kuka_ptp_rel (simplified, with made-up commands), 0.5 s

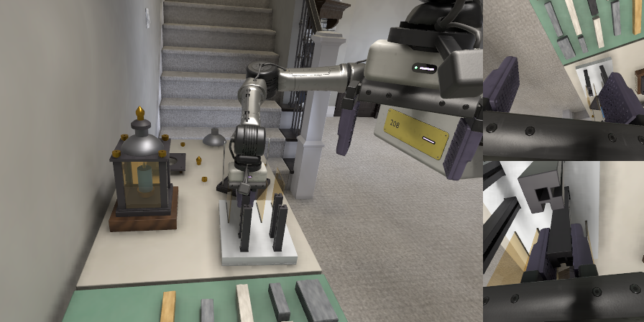R joints 86 22 -104 94 85 -75 -7, 516 -56 144, 0 0 -100, 99 -17 0, 20. L joints 120 59 -97 93 107 -108 86, 498 383 483, 0 0 -100, 77 -64 0, 94. Torso joints 398. Base. Camera 741 629 603, -26 -86 -43, -96 26 7

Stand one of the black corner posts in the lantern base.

R: PTP_REL {A1 8.55, A2 1.88, A3 4.68, A4 3.45, A5 8.10, A6 -7.05, A7 0.50}
R: GRIP(11.4)
L: PTP_REL {A1 -0.16, A2 0.03, A3 0.09, A4 0.05, A5 -0.08, A6 0.06, A7 0.02}
SET_torso({t1 0.9})
